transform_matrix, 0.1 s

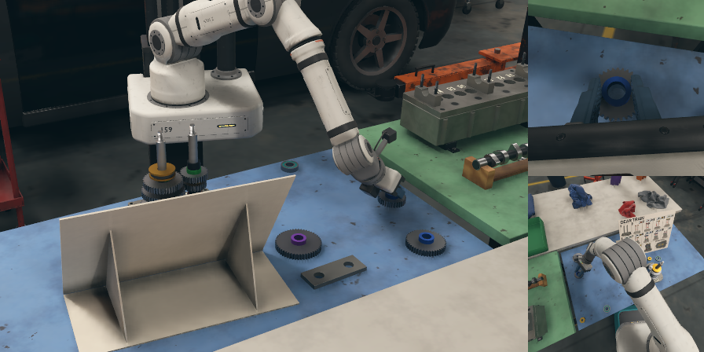R 497 455 58, -42 61 -67, 82 57 1, 33. Base. Camera 1887 -135 902, -86 18 -48, 19 98 2
matrix: -0.386 0.823 -0.416 0.497 0.552 0.568 0.611 0.455 0.740 0.006 -0.673 0.058; gripper: 0.033
base: 0.000 0.000 0.000

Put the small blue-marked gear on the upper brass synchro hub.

matrix: -0.385 0.823 -0.418 0.497 0.550 0.568 0.612 0.415 0.741 0.006 -0.671 0.093; gripper: 0.016
